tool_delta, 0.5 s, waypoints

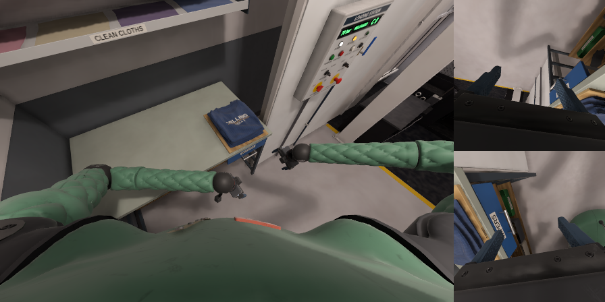R 311 802 431, -19 93 32, 49 37 -79, 104. L 57 776 257, 36 91 22, -53 0 85, 103. Base. Head 0 58. Camera 1666, 0 85 52, 100 0 0

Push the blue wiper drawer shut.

R508509488496500500506 L500495498500502500507 B500500500 E500499
